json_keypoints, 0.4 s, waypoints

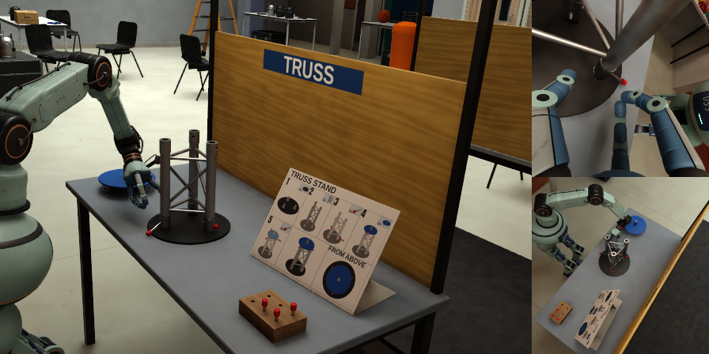R 430 63 796, -26 -77 -58, -97 21 16, 47, tips 0 -75 147, 9 5 147, -9 5 147. Base. Camera -548 -1309 1484, 70 63 -33, 68 -73 6
{"arm": {"points": [461.5, 155.6, 865.9, 462.7, 56.1, 790.8, 397.7, 70.0, 801.5], "thumb": [0.0, -74.7, 146.8], "index": [8.5, 4.9, 146.5], "middle": [-9.1, 5.3, 146.7]}, "base": [0.0, 0.0, 0.000]}

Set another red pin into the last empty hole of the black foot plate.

{"arm": {"points": [429.8, 178.7, 847.6, 457.1, 68.6, 796.1, 393.7, 81.5, 778.6], "thumb": [0.0, -75.1, 146.2], "index": [8.3, 4.9, 146.5], "middle": [-9.7, 5.3, 146.7]}}
